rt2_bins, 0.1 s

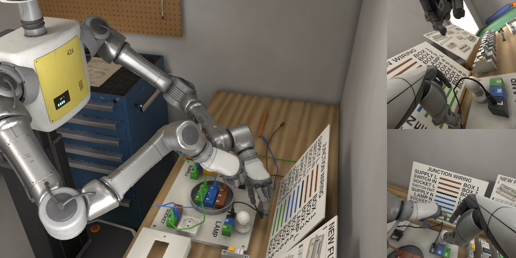R 697 -59 211, 1 36 -93, 100 -5 0, 14, tips 15 29 135, 17 72 136, 7 47 80, -11 43 71. L 773 0 69, 23 -25 -94, -64 69 -34, 47, tips 12 -7 134, 16 -94 135, 7 -47 80, -11 -44 71. Base. Camera 912 -895 966, -30 77 -56, 94 35 -3

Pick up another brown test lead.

0 128 128 128 128 128 128 220 128 128 128 128 128 128 128 128 128 128 128 128 126 128 133 128 128 128 139 128 128 128 128 128 128 128 128 128 128 128 128 128 128 128
